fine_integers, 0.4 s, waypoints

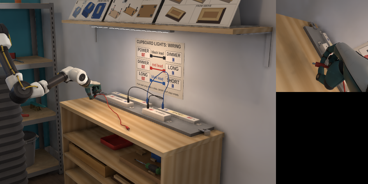R 499 -328 56, 30 -3 -95, 85 47 25, 2, tips 18 34 107, 20 56 109, 7 45 62, -10 42 56, -22 42 51. Base. Camera -561 -1989 568, 62 74 -24, 77 -64 0
49903,-32848,5585,14740,24512,1886,151,1789,3372,10667,2033,5569,10857,656,4478,6248,-1004,4245,5611,-2167,4150,5120,0,0,0

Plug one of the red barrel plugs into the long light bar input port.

56407,-29771,7301,9814,23295,-202,40,1831,4090,10326,2066,4747,10410,656,4477,6326,-1059,4196,5636,-2096,4070,5179,-1,2,-2
